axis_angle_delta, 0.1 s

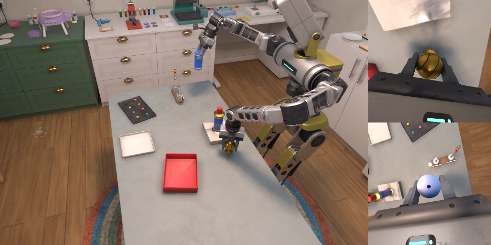R 441 -351 1110, 43 -2 -90, -5 -100 0, 44. L 428 124 845, 0 0 -100, -89 46 0, 51. Base. Camera 906 974 1787, -21 -74 -64, -96 28 0

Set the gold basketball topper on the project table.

right position: 0.0 0.0 0.0; gripper: 3.4
left position: 0.0 0.0 -1.4; rotation: 0.18 -0.53 0.83 0.2; gripper: 4.1
base: 0.0 0.0 0.0
